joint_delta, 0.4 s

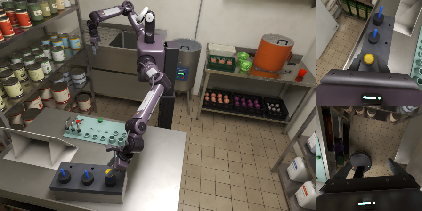R joints -35 144 46 99 -79 41 139, 484 -241 354, 0 0 -100, 0 -100 0, 110. L joints 43 114 -78 55 -33 53 70, 250 828 244, 57 4 -82, 7 -100 0, 47. Torso joints 748. Base. Camera 101 1407 1109, -8 -77 -63, -100 6 6

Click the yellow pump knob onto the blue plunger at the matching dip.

L485503519499493504501500 B500500500
